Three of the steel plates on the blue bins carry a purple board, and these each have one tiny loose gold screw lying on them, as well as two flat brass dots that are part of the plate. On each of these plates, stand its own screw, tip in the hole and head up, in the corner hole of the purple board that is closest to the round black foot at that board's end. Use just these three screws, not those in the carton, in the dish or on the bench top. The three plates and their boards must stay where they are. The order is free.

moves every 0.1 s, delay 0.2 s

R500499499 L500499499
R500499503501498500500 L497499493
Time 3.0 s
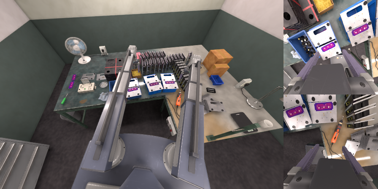C556 R604673411500600500599500489080e595610387 L480673444500600500599500489080e478610419

R501499509503496500500 L492499483
R501498517505492500500 L484499470
R500498524507489500500 L479499458
R499497528509487500500 L475499451
R498497530509487500500 L474499449
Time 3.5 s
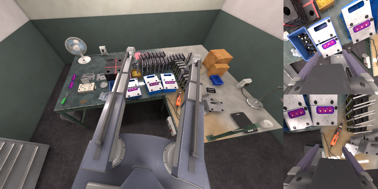C556 R604673415500600504600500497080e596610388 L476673437500600500599500489080e475610413

R496496529509487500500 L474499450
R494496529509486501500 L475499450
R493495528509486502500 L474499450
R492494527509486502500 L475499449
R490494526509487502500 L475499450
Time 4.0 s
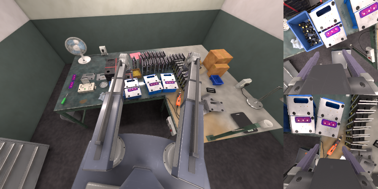C556 R603671430496598519598500520080e596610394 L464673412500600500599500489080e465610389

R488493525509487503500 L475499450
R486493524509487504500 L474499450
R485492523508486504500 L475499450
R485492521508487504500 L476499452
R486492518507488503500 L478499457
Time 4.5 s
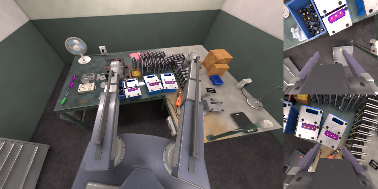C556 R597669443486594531591500541080e598610399 L452673388500600500599500489080e455610365

R488494513506491503500 L483499466
R491495509504494502500 L488499476
R495497505502497502500 L493499487
L497499495
hold
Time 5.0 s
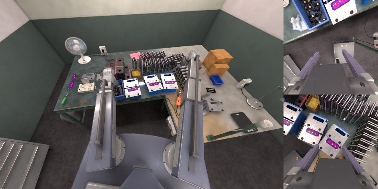C556 R592666450476590536583500555080e598610404 L444673371500600500599500489080e448610347

hold
L500499499
hold
hold
hold
hold
hold
hold
R500499499
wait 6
L500500499
R500503499e500505499 L500504499e500505500
R500509499e500510499 L500510499e500510500
R500516499e500517500 L499516500e500517500
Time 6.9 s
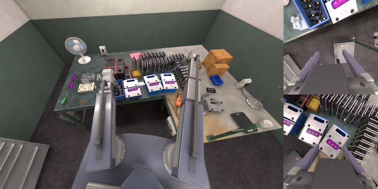C556 R591666450475590536583500556080e599610404 L443673370500600500599500489080e447610345

R499521500e499521501 L499521500e500521500
R499526500e498524502 L500526500e500524500
R500530500e498525504 L500530499e500525500
R500529499e498524503 L500530499e500524500
R500529499e499524502 L500531499e500524500
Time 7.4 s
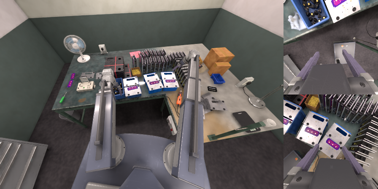C556 R591666450475590536583500556080e598610404 L443673370500600500599500489080e447610346

R500528499e499524500 L500530500e500524500
R500529500e499524501 L500531500e500524500
R500529500e500525501 L500531500e500525500
R500528500e500524500 L500530499e500524500
R500528499e500524499 L500530499e500524500
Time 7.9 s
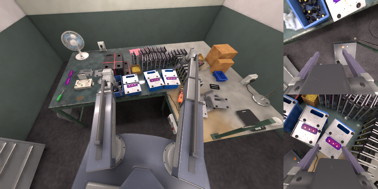C556 R591667450476591535583500556080e598610405 L443673370500600500599500489080e447610346

R500527499e500524499 L500530499e500524500
R500529499e499525500 L500531500e500525500
R500528500e500525500 L500530500e500525500
R500528500e500524500 L500530500e500524500
R500528499e499525500 L500531499e500525500
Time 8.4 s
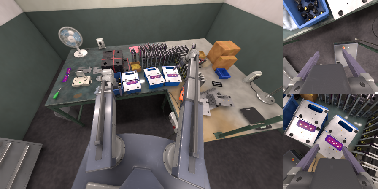C556 R591667450476591535583500556080e598610405 L443673370500600500599500489080e447610345

R500528499e499524500 L500530499e500524500
R500528499e499524500 L500530499e500524500
R500527500e500525500 L499529500e500525500
R500524500e501525498 L499526500e500525500
R500519500e502522497 L500521500e500522500
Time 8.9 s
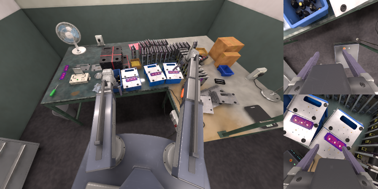C556 R591667450476591535583500556080e598610405 L443673370500600500599500489080e447610345

R500512499e501514498 L500514499e500514500
hold
hold
hold
L500499500
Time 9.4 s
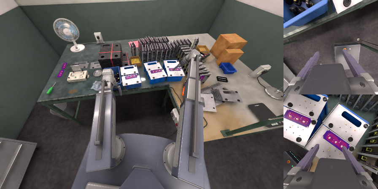C556 R591666450475590536583500556080e599610404 L443673370500600500599500489080e447610345

hold
hold
R500501498499499499460
R500503496497498497460
R500505494495498496460
R500505494494498496500
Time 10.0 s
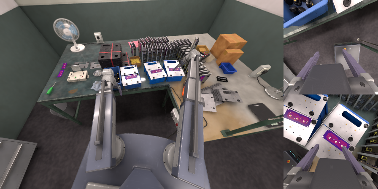C556 R591667450476590535583500556080e598610404 L443673370500600500599500489080e447610346

R500503495495499497500
R500502496497499498500
hold
hold
R500499500500500500460
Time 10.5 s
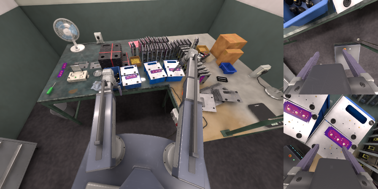C556 R591669448480594528581500558077e596610406 L443673370500600500599500489080e447610346

R500499500500500500460
R500499500500500500460
R500499499500500500468
hold
hold
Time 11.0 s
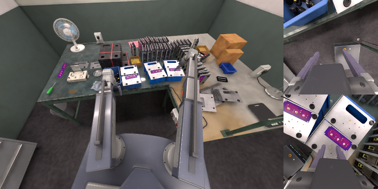C556 R591669448480594528581500558032e596610406 L443673370500600500599500489080e447610346

hold
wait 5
R500501500 L500502499
R500508500e500509500 L500508499e500509500
R500515500e500517500 L500516500e500517500
R500520499e500520500 L500520500e500520500
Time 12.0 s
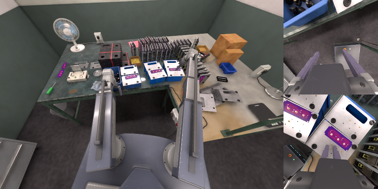C556 R591669448480594528581500558013e596609406 L443673370500600500599500489080e447609346

R499517499e500518500 L500517500e500518500
R500509499e500510500 L500509499e500510500
hold
hold
hold
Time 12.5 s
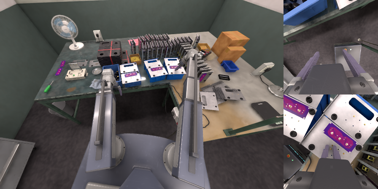C556 R591669448480594528581500558013e596610406 L443673370500600500599500489080e447610345

hold
hold
hold
hold
R499499500500500500487
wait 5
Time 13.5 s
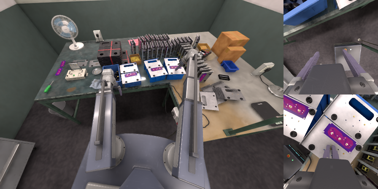C556 R591669448480594528581500558005e596610406 L443673370500600500599500489080e447610345

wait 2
R500497499 L500497500
R500492499e501494500 L500493500e500494500
R500488499e501490500 L500489500e500490500
R500489500e501490500 L500489499e500490500
hold
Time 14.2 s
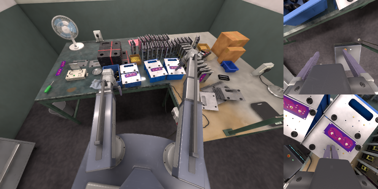C556 R591669448480594528581500558005e596610406 L443673370500600500599500489080e447610345

hold
hold
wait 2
R506499507
R513499516499500501500
R522499527498500502500
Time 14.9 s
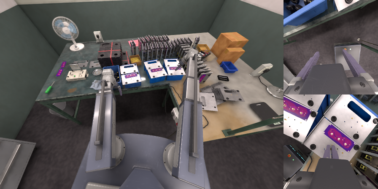C556 R591669448480594528581500558005e596610406 L443673370500600500599500489080e447610345

R526499533498500503500
R527499534498500503500
R524498530499500503500
R518498522
R512498515500500501500
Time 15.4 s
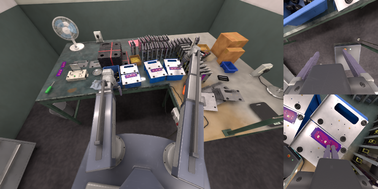C556 R601669460477594525581504558005e607610421 L443673370500600500599500489080e447610345

R505499507
hold
hold
hold
hold
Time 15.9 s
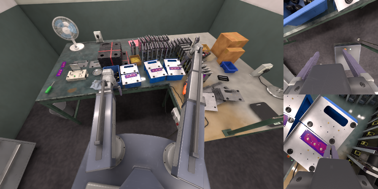C556 R607669467475594524581506558005e613610428 L443673370500600500599500489080e447610345

R500499499
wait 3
R500500500 L500500500
R500501500 L500501500
R500502499 L500502500
R500503499 L500503499
R500503499 L499504499
R499504500 L499504499
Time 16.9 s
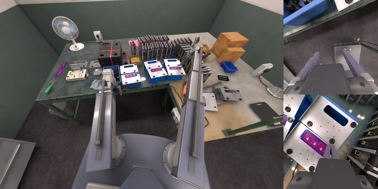C556 R607669467475594524581506558005e613610428 L443673370500600500599500489080e447610345

R499503500 L500504500
R500503500 L500503500
R500502499 L500502500
R500501499 L500502499
R500499499 L500499499
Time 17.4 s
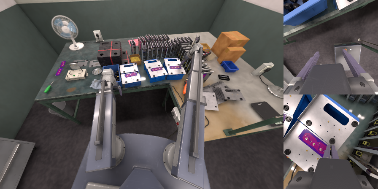C556 R606669467475594525581506558005e613610428 L443673370500600500599500489080e447610345

R500498500
hold
hold
hold
hold
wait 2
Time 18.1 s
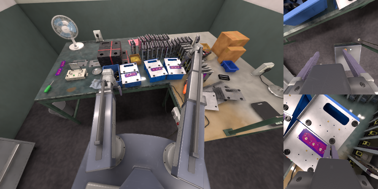C556 R607669467475594525581506558005e613610428 L443673370500600500599500489080e447610345

hold
L500500500
R500500499
hold
hold
hold
R500499500
hold
hold
R500499500500500500510
R500499500500500500508
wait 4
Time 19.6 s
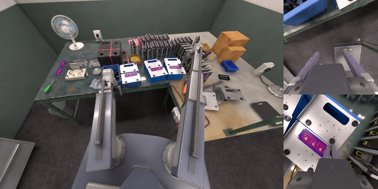C556 R607669467475594524581507558005e613610428 L443673370500600500599500489080e447610346

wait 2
R500496499 L499497499
R500490499e500492499 L499491499e500492500
R500483499e500484499 L500483499e500484500
R499479499e500480500 L500479500e500480500
R499482499e500484500 L500483500e500484500
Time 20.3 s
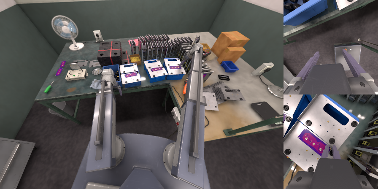C556 R607669467475594524581506558013e613611428 L443673370500600500599500489080e447611345

hold
R500497500
L500500499
hold
hold
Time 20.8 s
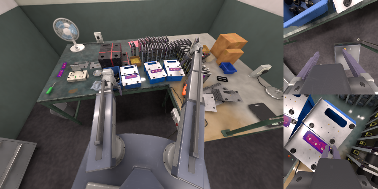C556 R606669467475594524581506558013e613610428 L443673370500600500599500489080e447610346

R490499494499498499500
R478501489498496498500
R463502483497493496500
R455503479496492495500
R450503477495491494500
R449503477495491494500
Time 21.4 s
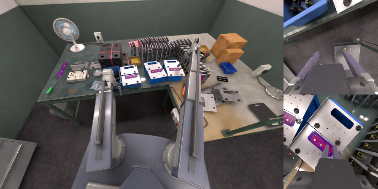C556 R599669464476595521578506562013e606610427 L443673370500600500599500489080e447610345

R449503477495490494500
R449502477496490494500
R449502478496489493500
R449501479496489493500
R449501480496489493500
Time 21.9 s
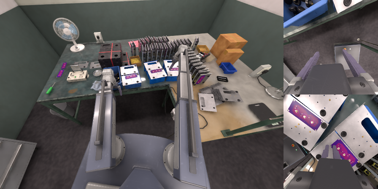C556 R575671453484598510568503574013e580610421 L443673370500600500599500489080e447610345

R450501480496489493500
R454500482497490493500
R459500485497491493500
R470499489498493495500
R480499493499495497500
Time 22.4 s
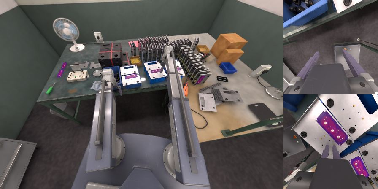C556 R550672443495600502553501585013e553610416 L443673370500600500599500489080e447610346

R491499497
hold
hold
hold
hold
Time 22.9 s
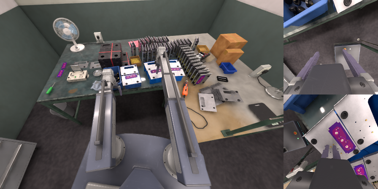C556 R541673440500600500547500588013e542610414 L443673370500600500599500489080e447610346

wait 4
R500501499 L500501500
R500505499e500507501 L500506500e500507500
R500510499e500511501 L500510500e500511500
R500510500e500511501 L500510499e500511500
hold
hold
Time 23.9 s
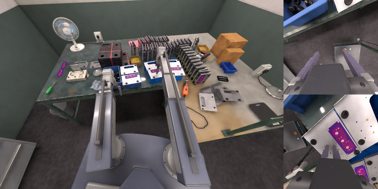C556 R541673440500600500547500588013e542610414 L443673370500600500599500489080e447610346

hold
L501499500
hold
hold
hold
R500499499500500500487
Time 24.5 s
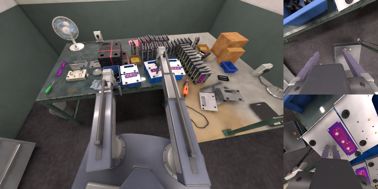C556 R541673440500600500547500588013e542610414 L443673370500600500599500489080e447610346

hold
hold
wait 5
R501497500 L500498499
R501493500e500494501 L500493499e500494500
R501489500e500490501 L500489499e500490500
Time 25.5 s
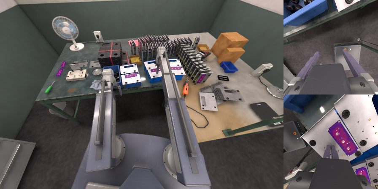C556 R541673440500600500547500588005e542610414 L443673370500600500599500489080e447610346

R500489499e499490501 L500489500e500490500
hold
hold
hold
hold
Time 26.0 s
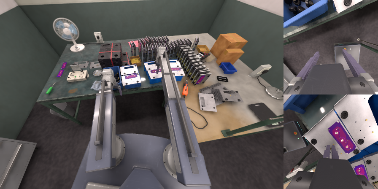C556 R541673440500600500547500588006e542610414 L443673370500600500599500489080e447610346

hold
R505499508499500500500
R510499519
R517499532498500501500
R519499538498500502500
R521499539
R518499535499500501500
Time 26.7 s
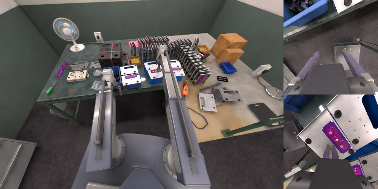C556 R544673446500600499547501588006e545610422 L443673370500600500599500489080e447610346

R513498525
R509498516
R505498507500500500500
hold
hold
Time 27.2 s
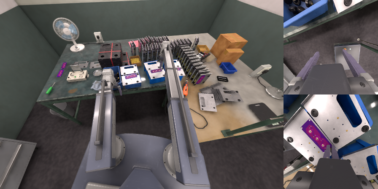C556 R552673461498600497547504588005e552610438 L443673370500600500599500489080e447610345

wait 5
R500499500
L500500499
R500501500 L500501499
R500502499 L500502499
R500503499 L500503499
R500503499 L500503500
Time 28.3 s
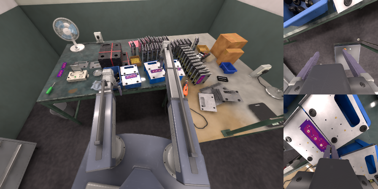C556 R552673462498600497547504588005e553610439 L443673370500600500599500489080e447610346

R501504500 L500504500
R501504500 L500504499
R500503499 L500503499
R500502499 L500502499
hold
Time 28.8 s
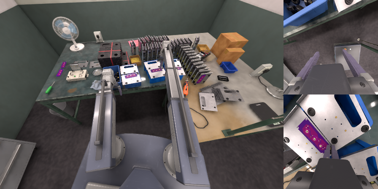C556 R553673462498600497547504588005e553610439 L443673370500600500599500489080e447610346

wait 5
R500499499500500500510
R500499499500500500508
hold
hold
hold
